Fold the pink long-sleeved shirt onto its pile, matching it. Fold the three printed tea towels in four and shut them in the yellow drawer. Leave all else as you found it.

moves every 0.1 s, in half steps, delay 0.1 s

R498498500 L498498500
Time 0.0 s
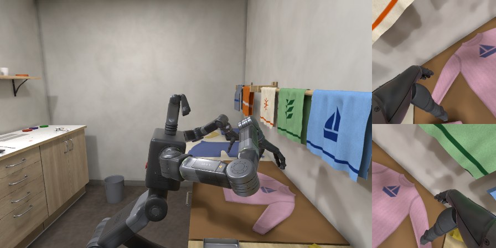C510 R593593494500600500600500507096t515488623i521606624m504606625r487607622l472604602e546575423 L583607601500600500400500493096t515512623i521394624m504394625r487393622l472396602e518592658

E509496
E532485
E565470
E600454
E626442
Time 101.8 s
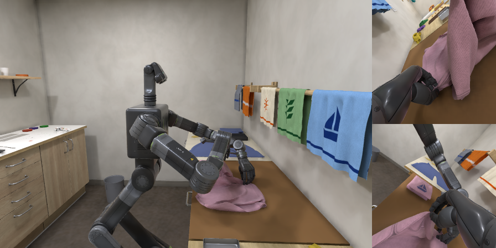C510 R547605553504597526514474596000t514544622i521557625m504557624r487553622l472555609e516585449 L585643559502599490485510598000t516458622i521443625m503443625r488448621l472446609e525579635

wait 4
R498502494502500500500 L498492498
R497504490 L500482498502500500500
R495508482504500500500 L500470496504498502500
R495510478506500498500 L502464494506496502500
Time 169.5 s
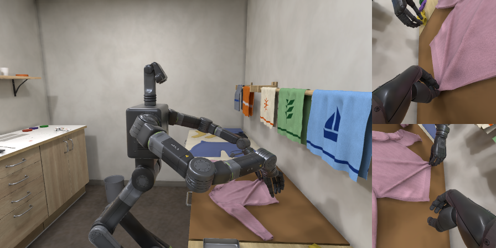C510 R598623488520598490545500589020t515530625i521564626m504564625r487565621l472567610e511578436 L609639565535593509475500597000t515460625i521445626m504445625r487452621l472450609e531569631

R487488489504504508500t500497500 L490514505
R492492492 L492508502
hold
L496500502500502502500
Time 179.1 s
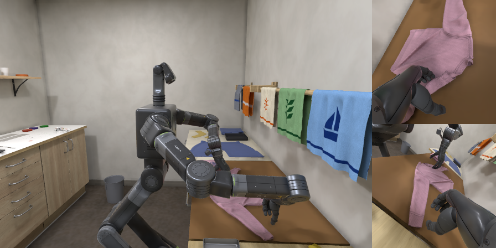C510 R579626446498599513491487599034t515522624i521571626m504571625r487572621l473574610e511576424 L544637554471594518421466551079t515500625i521407626m504406625r487406621l472405607e542565636

R495504488502484498500 L477498515
R495502490500488500500 L477498513
R496502494500490500500 L479500513
L479500515
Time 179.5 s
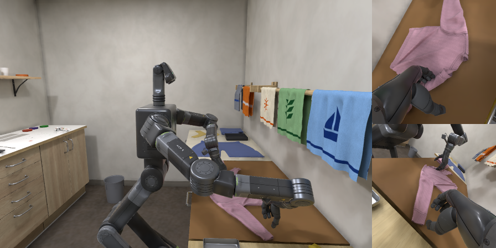C510 R579628443497599514482486597034t515522624i521571626m504571625r487572621l472573610e514575426 L540637557471594519421466551079t515500625i521407626m504406625r487406621l472405607e541565638

L477500515
L477498515
L477498513
L479500515
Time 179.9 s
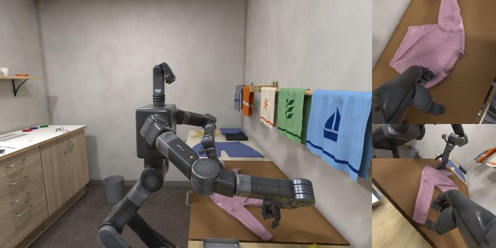C510 R579628443497599514480486597034t515522624i521571626m504571625r487572621l472573610e515575427 L536637559471594518421466551079t515500625i521407626m504406625r487406621l472405607e539565640

L477500515
L477500515
L475498514
L475500516
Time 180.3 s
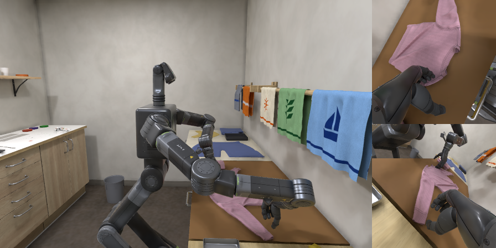C510 R579628443497599514480486597034t515522624i521571626m504571625r487572621l472573610e515575427 L532638562471594519421466551079t515500625i521407626m504406625r487406621l472405607e537566643

L473500516
L475500516
L477500513e495498508
L481500513
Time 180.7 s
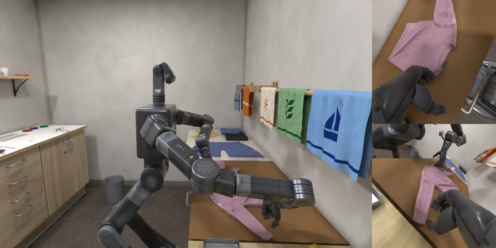C510 R579628443497599514480486597034t515522624i521571626m504571625r487572621l472573610e515575427 L527638565471594518421466551079t515500625i521407626m504406625r487406621l472405607e535567646

L483498511
L487498511
L491498511
L495496508
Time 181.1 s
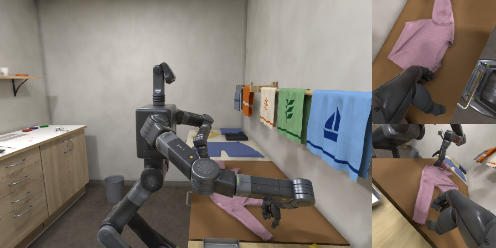C510 R579628443497599514480486597034t515522624i521571626m504571625r487572621l472573610e515575427 L525638566471594519421466551079t515500625i521407626m504406625r487406621l472405607e534567647

L496490506
L500482506
L500474506
L502472506
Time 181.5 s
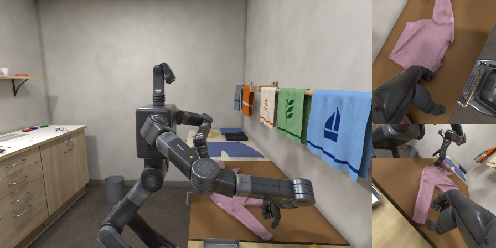C510 R579628443497599514480486597034t515522624i521571626m504571625r487572621l472573610e515575427 L525636568471594519421466551079t515500625i521407626m504406625r487406621l472405607e533566648

L502472506t500499500i500501500m500501500r501501500l500501500
L506476508498506498500t500497500
L511478509496512496500t500499500m500502500r500502500l500501500
L521480513496516496500t500499500m500501500
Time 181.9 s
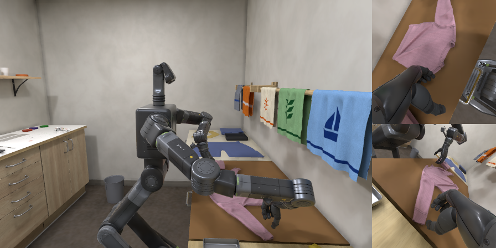C510 R579628443497599514480486597034t515522624i521571626m504571625r487572621l472573610e515575427 L526631569472594519422467553077t515499625i521407626m504407625r488407621l472406607e533563650

L531480516496516496500t500495500i500504500m500502500r500502500l500501501
L539480520496516494500t500501500i500499500m501500500
L545480519496516494500t500497500i500502500m500502500r500502500l500502501
L547480521496518494500t500500499m500502500
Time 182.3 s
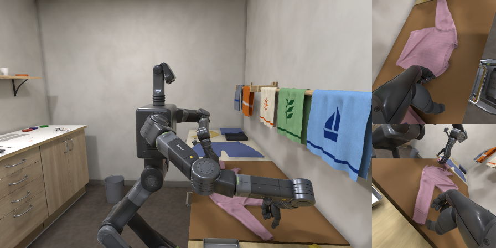C510 R579628443497599514480486597034t515522624i521571626m504571625r487572621l472573610e515575427 L533627572478596519428471563074t515497625i521408626m504408625r488409621l472407608e528557656

L550480523496518496500t500498500i500501500m500501500r500502500l500503501e478468525
L548480525496516494500t500493500i500504500m500503500r500502500e476470526
L544480523496516494500t500497500m500504500r500503500l500502501
L540480524494516494500t500497500i500501500m500501500
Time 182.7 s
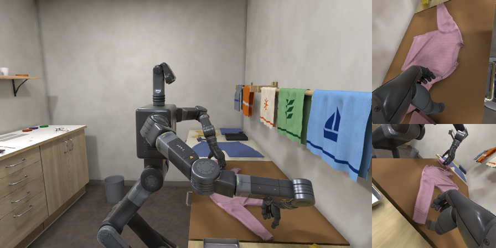C510 R579628443497599514480486597034t515522624i521571626m504571625r487572621l472573610e515575427 L542624575482597518434475570066t515493625i521412626m504411625r488411621l472410609e525552660

L538480526492518495500i500501500m500502500r500502500l500502500
L536480528490518493500t500498500m500501500r500502500
L534480528488518493500t500494500i500504500m500502500r500503500l500502500
L534482528488516493500t500499500m500503500r500502500
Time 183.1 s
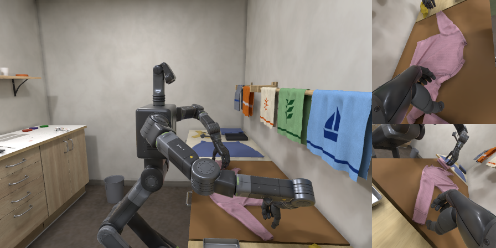C510 R579628443497599514480486597034t515522624i521571626m504571625r487572621l472573610e515575427 L550621580488598515442481579063t515491625i521413626m504413625r488414621l472412609e519549664

L536480530490516493500t500497500i500502500m500502500r500503500l500503500
L534480530490518493500t500501500i500501500m500502500
L534480532490518495500t500498500r500502500l500503500
L532482532490518495500t500494500i500504500m500502500l500501500
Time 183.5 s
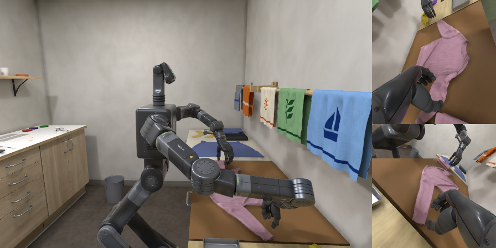C510 R579628443497599514480486597034t515522624i521571626m504571625r487572621l472573610e515575427 L557618585494599508450490586057t515488625i521416626m504415626r488417621l472415609e513548668

L534482534490516493500t500498500m500505500r500503500l500502500
L532482534490516493500t500497500i500502500m500502500r500502500
L530482532490516493500t500502500i500501500m500502500
L519486523494512496500t500501500m500501500
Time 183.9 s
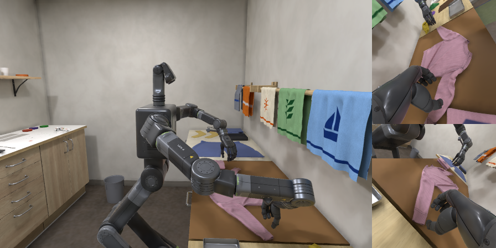C510 R579628443497599514480486597034t515522624i521571626m504571625r487572621l472573610e515575427 L563614591499600502460498591051t515485625i521419626m504419626r488419621l472418609e508548671

L509494511498506498500
L500498502
hold
hold
hold
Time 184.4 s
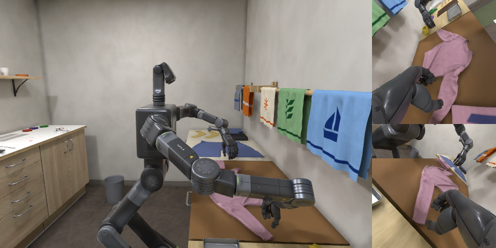C510 R579628443497599514480486597034t515522624i521571626m504571625r487572621l472573610e515575427 L565613593500600500463500593051t515486625i521420626m504420626r488419621l472418609e507548671

hold
R498498498 L498500498
hold
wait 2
L505502510500504500500t500499500i500501500m500501500r500501500l500501500
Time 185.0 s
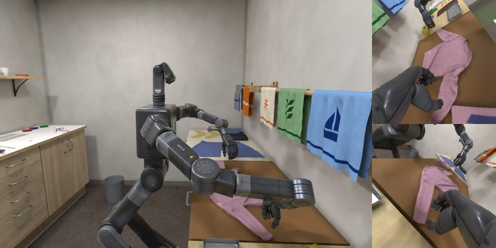C510 R579628443497599514480486597034t515522624i521571626m504571625r487572621l472573610e515575427 L565614593500600500463500593051t515486625i521420626m504420626r488419621l472418609e507548671

R498498500498500498500m500499500r500499500 L513508517500510500500t500500499r500502500
R498500500496500498500 L522514527498516500500t500495499i500503499m500502499l500501500
R498500500496498498500 L528516532498522500500t500498500i500503500m500503500r500502500l500502500
R498502500496498500500 L535520540498526500500t500497500i500502500m500501500r500502500e521508489
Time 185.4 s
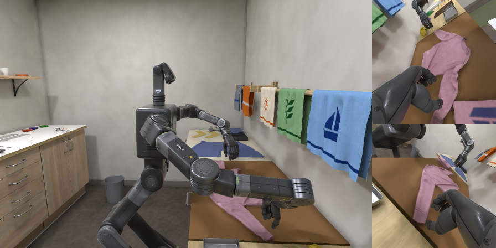C510 R579628443498599512480488597033t515522624i521571626m504571625r487571621l472573610e514575427 L568616596500600499470500595047t515483624i521422625m504421625r488421621l472419609e508549671

R498502502496498498500t500501500i500499500l500499500 L539524544500530500500t500493500i500504500m500502500r500503500l500503500e529506484
R496504502494498498500 L539528546500532500500t500499500i500501500m500501500
R496504500494498498500 L539528546500534498500t500496500i500503500m500502500r500503500l500503500
R496506500494498498500 L539526544498534498500t500501500i500501500m500502500
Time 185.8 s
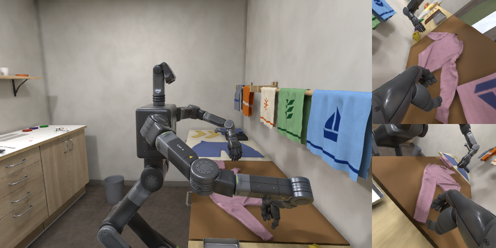C510 R578629443498600509478491597032t516523624i521570626m504570625r487571621l472573610e514575426 L576621604499600499489501599040t515479624i521425625m504423625r488424622l472422609e513550668

R498506500494498498500i500499500 L537526542498536500500t500498500i500502500m500501500r500503500l500503500
R496508500494498498500m500499500 L532526536500536500500t500493499i500504499m500502499
R496508500494498498500 L528526532500536498500t500498500i500503500m500504500r500503500l500503500
R496510500494498498500 L524526527500534498500t500498500m500502500
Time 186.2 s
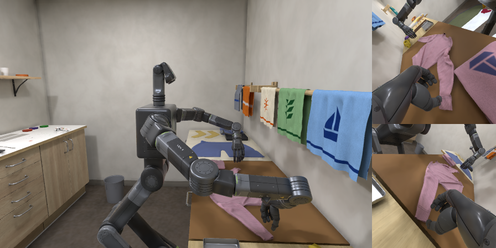C510 R578631443499600505477495597031t516523624i521569626m504570625r487571621l472573610e513575426 L583626612499600498513502599033t515475624i521428625m504426625r488427622l472425609e520554663

R498510502494498498500t500501500r500499500l500499500 L519524523500534500500t500501501r500502500l500502500
R498510502494498498500 L513524515500532500500t500501500
R498510502496498498500 L511522511498530500500t500496500i500503500m500502500r500501500
R498510500t499501500 L506524508500520500500t499500500i500501500
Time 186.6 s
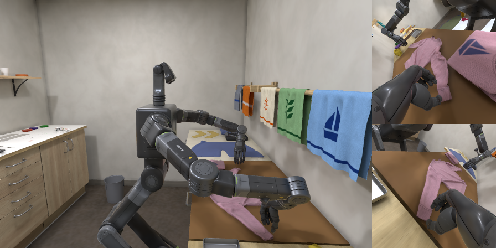C510 R578633443500600501476499597030t516524624i521569626m504570625r487570621l472572610e513576426 L586631616499600497534503594033t515476624i521429625m504427625r488429621l472427609e528559656

R498512500 L502524506t500497500i500501500m500501500e517508481
R498514500 L502522506t500502500m500502500
R498516500 L502522506
R498516500 L502522504
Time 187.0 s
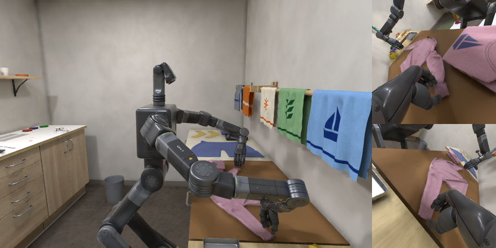C510 R578636443500600500475500597030t515525624i521569626m504570625r487570621l472572610e513577426 L588636617498600497540504592029t515474624i521430625m504430625r488430621l472427609e531561652

R498518500e504500504 L500522504
R498520500 L500520502
R498518500 L500518502
R498516500 L500514500
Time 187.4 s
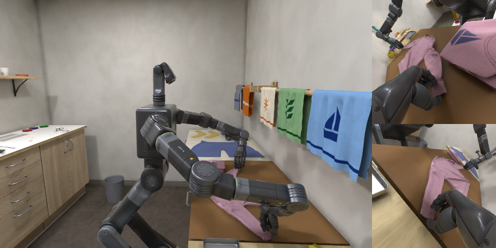C510 R578640443500600500476500597030t515525624i521569626m504569625r487570621l472572610e513578427 L588640618498600497540504592030t515476624i521430625m504431625r488430621l472427609e532563650

R498514500 L500512502
R498512500 L498510500
R498510500 L498508502
hold
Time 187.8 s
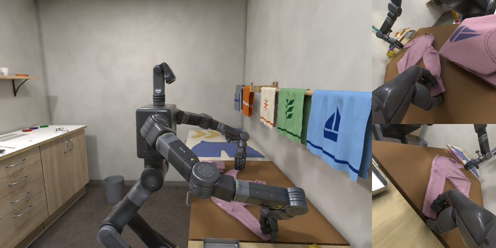C510 R578643443500600501476500597029t515525624i521569626m504569625r487570621l472572610e514579428 L588643618498600497540503592030t515476624i521430625m504431625r488430621l472427609e533565649

R498504500498498500500
hold
Ri500501500
Lm499499501
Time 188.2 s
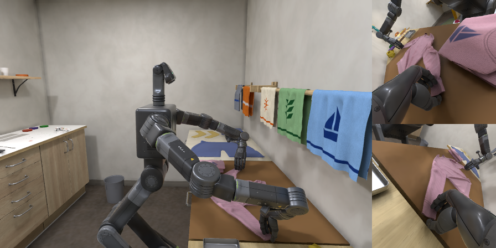C510 R578643443500600500475500597029t515525624i521569625m504569625r487570621l472572610e515579429 L588643618499600497540503592030t515476624i521430625m504431625r488430621l472427609e533565648

Rt500502500i500499500r500496500l500496500 Lt500499500i500501500r500505500l500505500
Rt501507499i500496500m500499500r500494500l500494500 Lt501495499i500503499m500501499r500506500l500506500
Rt500502500i500499500m500500501r500497500l500497500 Lt501489498i500506499m500503499
Rt500506499i500497499m500498500r500497500l500497500 Lt501487497i500507498m500504499l501503500
Rt500498500i500499500r500503500l500503500 Lr500501500
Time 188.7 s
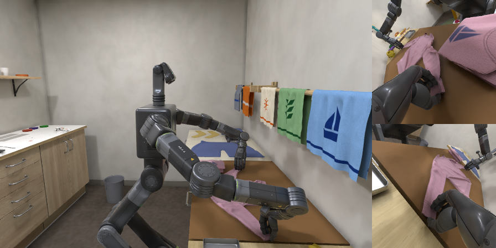C510 R578643443500600500475500597024t515529624i521567625m504568625r487565621l472567610e515579429 L588643618498600497540504592020t516469623i521434625m504432624r488435621l472433609e533565648

R498504498i500500501m500499500 Lt500494499i500504500m500503500r500502500l500502500
Rt500499500i500501500m500501500r500499500l500499500 Lt500496499i500503500r500503500l500502500
Rt500506499i500499499m500499500r500496500l500496500 Li500503500m500502500l500502500
Rt501512498i500496499m500498500 Lt500498500i500503500m500502500r500503500l500503500
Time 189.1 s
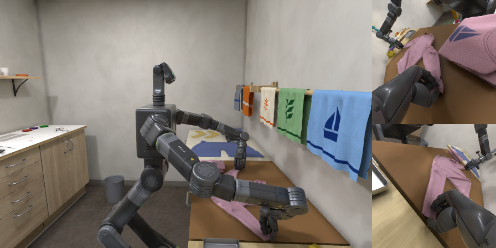C510 R578643443500600500475500597024t515528624i521567625m504567625r487566621l472568610e515579429 L588643618498600497540504592008t516461621i521439624m504436624r488438621l472435609e533565648

Rt500499501i500499501m500499501r500501500l500501500 Lt500502501i500501500l500503500
Rt500499501i500501501r500499500l500499500 Lt500504502i500500501m500500501r500502500
Rt500503499i500498500m500498500r500498500l500498500 Lt500505502i500499501m500500501r500502500l500502500
Rt501512496i500494498m500496499r500496500l501496500 Lt500499500i500501500m500501500
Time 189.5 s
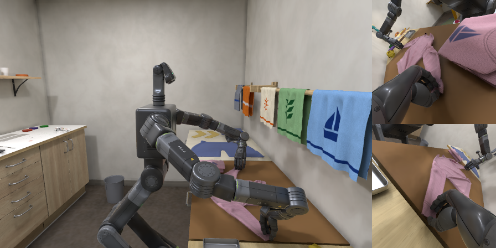C510 R578643443500600500475500597018t515532624i521565625m504566625r487564621l472566610e515579429 L588643618498600497540504592009t516462622i521440624m504437624r488440621l472438609e533565648

Rt501512496 L498502500i500502499m500502500r500502500l500502500
Lt500493498i500504499m500503500
Rm500499500 Lt500493498i500504499
Rm500499500r500499500 Lm500502500
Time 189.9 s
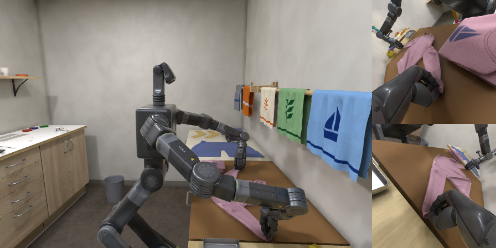C510 R578643443500600500475500597002t516544620i521560623m504562624r487561621l473562610e515579429 L588643618498600497540504592002t516458621i521443624m504440624r488443621l472441609e533565648

Ri500498500l500499500 Lt501496499i499503499m500502500r500501500l500501500
hold
Rt500502500m500499500 Lt501496499i500504499r500502500l500502500
Rr500499500 Lm500501500
Ri500498500l500499500
Rt500502499m500499500r500499500 Lt501496499m500501500r500501500l500501500
Ri499497499r500499500 Li499504499
Rt500503499m500499500l500499500 Li499505499m500501500
Rm500499500 Lt501495498r500501500
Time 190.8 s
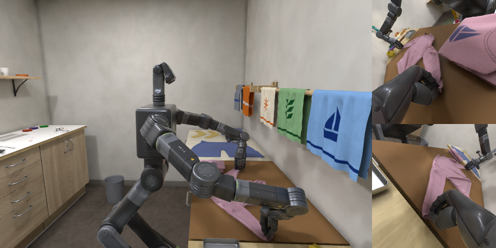C510 R578643443500600500475500597000t516545620i520559624m504560624r487558621l473560610e515579429 L588643618498600497540504592000t515457622i521443624m504443624r488445621l472443609e533565648

Lm500502500l500501500
Lt501494498
Rr500499500
Rm500499500 Li500506498r500501500
Ll500501500
R498500498 L498500500
R498490500500502500500 L498496500500498498500
R496478504500504500500 L498488498
R497462508500506500500 L498478496502496498500
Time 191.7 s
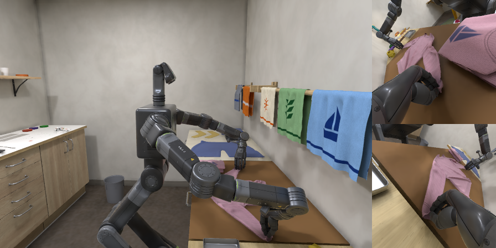C510 R578642443500600500475500597000t516545621i520559624m504559624r487557621l473560610e514579429 L588643618499600497539503592000t515457622i521444624m504445624r488447621l472445609e533565649

R497450512500508500500i500497499l500499500 L498470494502494500500
R499440518500510500500 L497464490502492500500t501494498
R499436524500512500500 L497460488502492500500
R502434532498514500500 L497458486504492498500e493470516
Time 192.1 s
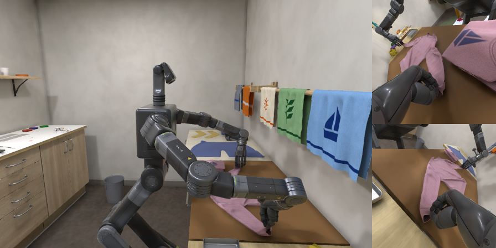C510 R578633446500600500481500598000t516545621i520559624m504559624r487557621l473559610e512577425 L588638616499600498536502593000t515457622i521443624m504445624r488447621l472445609e531563651

R502434536496516500500 L497460486504492498500m500501500
R507432542494518500500 L497460484502490498500
R509434548494518500500 L497462484502490500500
R509438554496518498500e506480496 L499464482502488500500t501494498r500501500
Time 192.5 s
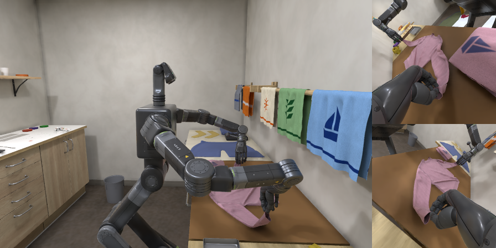C510 R579621453500600497491503600000t516545621i520559624m504559624r487557621l473559610e509574422 L588630614500600500530500595000t515457622i521444624m504445624r488447621l472445609e529557655

R512442557496518498500 L499464482502488500500
R512450557496518500500 L499464478502488500500
R514458559494518500500 L499464476502490500500t502494498
R512468559494520500500 L501464476502490498500l500501500
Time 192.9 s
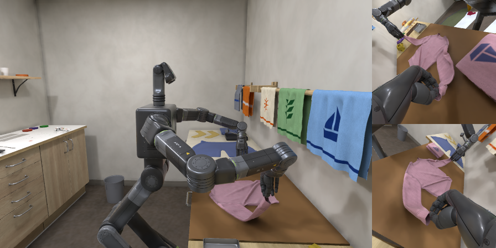C510 R582611463499600493503507600000t516545621i520559624m504559624r487557621l473559610e511570422 L588624610500600502523498597000t515456622i521444624m504445624r488448621l472445609e528554657

R514476563494522500500 L500466474502488498500
R512484565494524500500 L500466472502488500500
R514488567494524500500 L500466470502488500500
R514490569494526500500 L500466470502490500500
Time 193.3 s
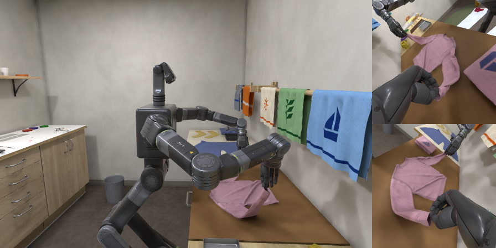C510 R584607475497599489518511598000t516545621i520559624m504559624r487557621l473559610e515570425 L588618605500600504516496599000t515456622i521444624m504445624r488448621l472446609e527552657

R514490569494526500500 L500468468502490500500
R514492567494524500500 L500472470500490500500e506482496
R512494559494520500500 L500476472500492498500
R509496550496516500500e525492522 L499480478502492498500
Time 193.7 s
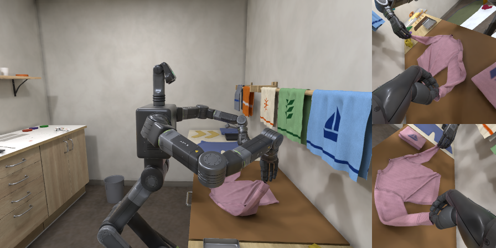C510 R588605489494599485535516592000t516545621i520559624m504559624r487557621l473559610e522570432 L589612599501600505508495600000t515456622i521444624m504445624r488448621l472446609e528548657

R506496536498512500500 L499486482
R503498520
R500498508500502500500
L498496498
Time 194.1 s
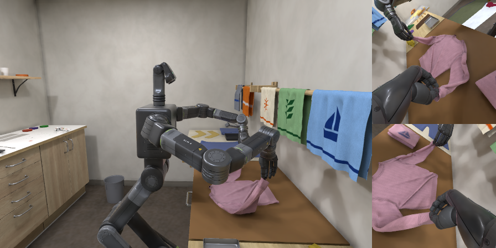C510 R589605494493599484540517590000t516545621i520559624m504559624r487557621l473559610e525569434 L589610597501600506506494600000t515456622i521444624m504445624r488448621l472446609e529547657

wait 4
R498498498
hold
hold
R496498498 L498496498
hold
hold
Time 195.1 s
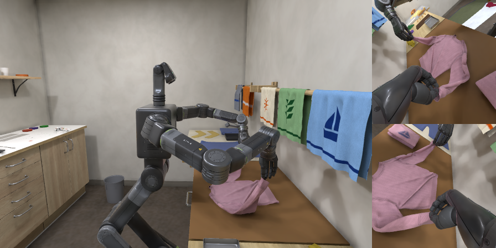C510 R589605494493599484540517590000t516545621i520559624m504559624r487557621l473559610e525569434 L589610597501600505506495600000t515456622i521444624m504445624r488448621l472446609e529547657

hold
hold
R501500510498504500500
R503502522498508500500
R506504536496514502500
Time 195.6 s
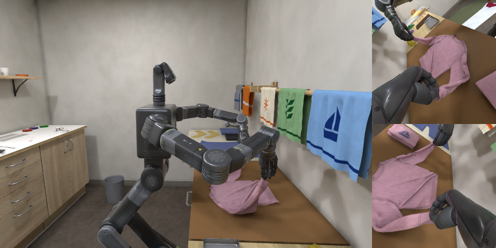C510 R589605494493598484540517590000t516545621i520559624m504559624r487557621l473559610e525569434 L589610596501600505506495600000t515456622i521444624m504445624r488448621l472446609e529547657

R507506544496516502500
R509510554496520502500
R512514557496522502500
R512518559496524502500 L498498500
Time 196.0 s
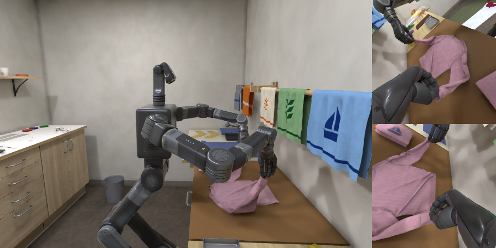C510 R590607502490598482549520585000t516545621i520559624m504559624r487557621l473559610e529570439 L589610597501600505506495600000t515456622i521444624m504445624r488448621l472446609e529547657

R512520557496524502500
R511522553496524500500
R511524551496522500500
R511528547496518502500
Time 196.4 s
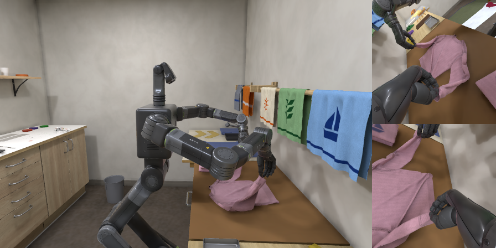C510 R593611513485597482561523576000t516545621i520559624m504559624r487557621l473559610e534571448 L589610597501600505506495600000t515456622i521444624m504445624r488448621l472446609e529547657

R511534547496514504500
R513538543496512502500
R511542543496512502500
R513546541496512502500
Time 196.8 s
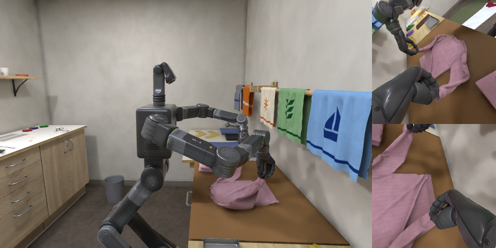C510 R595617523481596481568527568000t516545621i520559624m504559624r487557621l473559610e537574457 L589610597501600505506495600000t515456622i521444624m504445624r488448621l472446609e529547657

R510548539498512502500
R510550535498512502500
R510550533498512502500
R510546529496510504500
